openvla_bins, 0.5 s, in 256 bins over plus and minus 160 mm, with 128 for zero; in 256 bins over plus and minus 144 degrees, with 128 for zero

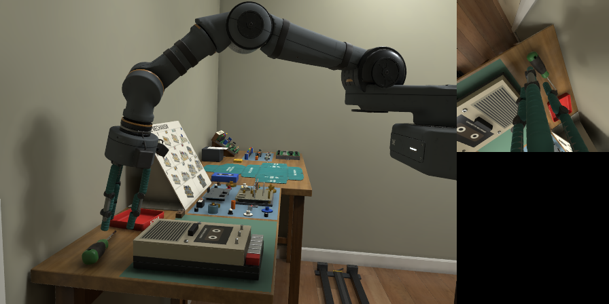R -243 147 816, -26 95 20, -96 -23 -16, 49. Base. Camera 350, 3 -99 -13

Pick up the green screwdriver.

105 139 102 134 112 127 98 128 128 128
